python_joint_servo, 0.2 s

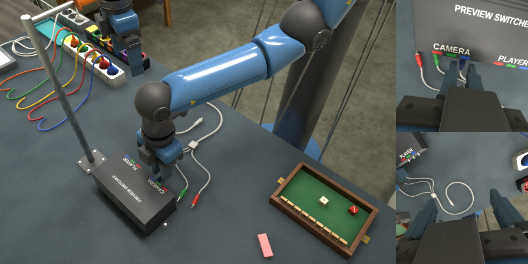R joints -22 22 93 0 -115 22, 521 -37 240, 0 0 -100, 0 -100 0, 94. L joints -6 19 65 -1 -82 24, 554 168 59, 5 2 -100, 29 -96 0, 19. Torso joints 818. Camera 685 557 693, -32 -55 -77, -86 51 0
right.servo_j([-0.385, 0.389, 1.625, 0.000, -2.010, 0.385])
right.gripper.move(0.094)
left.servo_j([-0.111, 0.336, 1.131, -0.023, -1.423, 0.410])
left.gripper.move(0.019)
torso.move(0.818)

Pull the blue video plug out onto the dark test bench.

left.servo_j([-0.110, 0.347, 1.083, -0.021, -1.384, 0.409])
